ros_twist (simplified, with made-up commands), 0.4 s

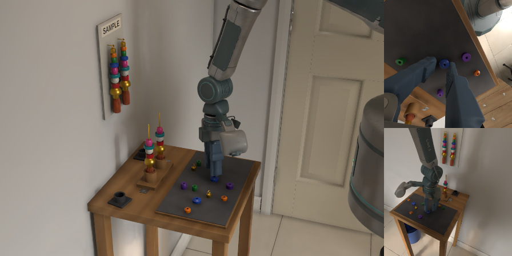R 535 102 849, -9 10 -99, -75 65 13, 27. Base. Camera -44 1178 1609, 47 -76 -45, -85 -53 1

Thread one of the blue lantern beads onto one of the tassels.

twist: {linear: {x: -0.007, y: 0.005, z: -0.004}, angular: {x: 0.00, y: 0.00, z: 0.00}}
gripper: {position: 0.027}
cmd_vel: {linear: {x: 0.000, y: 0.000}, angular: {z: 0.000}}
